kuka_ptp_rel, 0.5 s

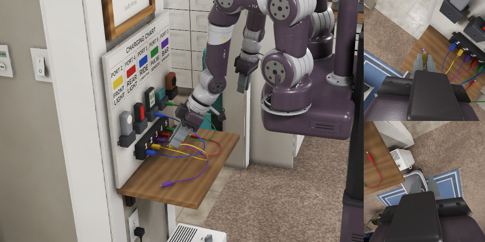R joints 34 4 74 89 60 6 -83, 348 -347 130, 18 -2 -98, -18 -98 -1, 22. L joints -20 -3 79 94 59 -27 -15, 416 159 163, 48 23 -85, 44 -90 0, 13. Torso joints 908. Base. Camera -162 1501 983, 34 -82 -46, -93 -36 -4

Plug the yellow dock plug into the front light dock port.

R: PTP_REL {A1 0.02, A2 0.58, A3 -2.26, A4 2.02, A5 2.91, A6 -0.15, A7 -2.95}
L: PTP_REL {A1 13.62, A2 -5.99, A3 5.75, A4 -12.24, A5 -26.67, A6 14.95, A7 -6.10}
L: GRIP(0.0)
SET_torso({t1 -4.0})
